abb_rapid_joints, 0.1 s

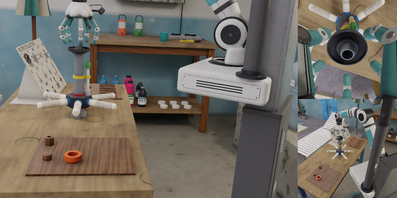R joints -10 29 82 0 68 -87, 649 110 312, 0 0 -100, -14 99 0, 97, tips 0 -57 146, 53 -17 146, 33 46 146, -34 46 146, -54 -18 146. Torso joints 667. Base. Camera -267 1235 482, 44 -85 -27, -88 -47 6
MoveAbsJ [-10.4,29.2,82.3,0.2,68.3,-87.5], vmax, fine, tool0;
g_MoveTo 97.3;
Set_thumb [0.0,-56.5,146.3];
Set_index [53.4,-17.1,146.3];
Set_middle [33.0,45.8,146.3];
Set_ring [-33.8,45.7,146.4];
Set_little [-53.5,-17.8,146.4];
Set_torso [667.4];
Set_base [0.0,0.0,0.0];

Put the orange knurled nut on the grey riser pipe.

MoveAbsJ [-12.6,26.5,82.8,0.1,70.5,-89.8], vmax, fine, tool0;
g_MoveTo 98.2;
Set_index [54.3,-17.2,146.3];
Set_middle [33.3,45.9,146.3];
Set_ring [-34.0,45.7,146.4];
Set_little [-53.5,-18.0,146.4];
Set_base [0.1,-0.1,0.0];
